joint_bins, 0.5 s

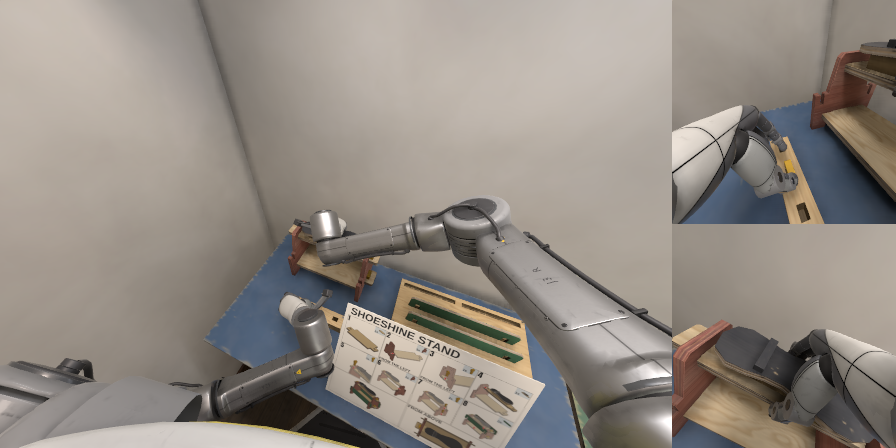R joints 79 9 -102 81 39 -70 125, 652 151 179, 3 14 -99, 97 -23 0, 52, tips 13 16 134, 25 84 135, 6 84 135, -12 85 131. L joints 0 22 -55 111 -33 -101 140, 450 194 90, 49 -10 -87, -21 -98 0, 23, tips 14 -23 134, 17 -78 136, 7 -47 80, -11 -44 71. Torso joints 923. Base. Camera 135 18 804, 69 14 -71, 20 -98 0

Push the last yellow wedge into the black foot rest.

128 128 128 128 128 128 128 91 127 129 128 128 128 128 128 128 128 128 128 128 126 127 128 119 127 135 133 56 128 128 128 128 128 128 128 128 128 128 128 128 128 128 128 128
